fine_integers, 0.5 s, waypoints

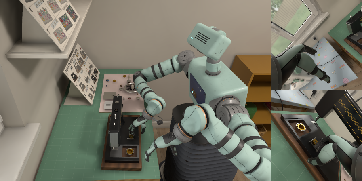R 418 1 69, 0 0 -100, 100 3 0, 37, tips 13 13 105, 18 61 104, 6 66 105. L 413 362 343, 0 0 -100, -100 0 0, 81, tips 13 10 103, 18 -89 104, 3 -90 105. Base. Camera 604 810 966, -16 -79 -59, -98 18 3
41804,94,6896,-21903,-22503,-27,3748,1295,1314,10457,1809,6086,10418,572,6558,10507,41296,36177,34331,22207,-22178,-36,8060,1270,1034,10331,1782,-8904,10426,343,-8954,10525,0,0,0

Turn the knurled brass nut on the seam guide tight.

41715,721,7696,-21915,-22459,58,3933,1212,1371,10454,1978,6565,10507,494,6516,10528,41344,36324,34339,22198,-22201,-20,8060,1268,1032,10331,1783,-8904,10426,343,-8953,10525,19,62,6
